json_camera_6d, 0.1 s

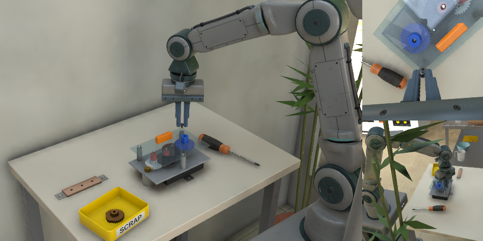R 3 3 1332, -2 87 49, -100 -2 0, 8. Camera 1617, 2 -87 -49
{"arm": {"position": [0.003, 0.003, 1.332], "rotation": [-0.012, 0.488, -0.873, -1.000, -0.022, 0.001], "gripper": 0.008}}

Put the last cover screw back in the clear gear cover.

{"arm": {"position": [0.003, 0.006, 1.333], "rotation": [-0.012, 0.488, -0.873, -1.000, -0.023, 0.002], "gripper": 0.000}}
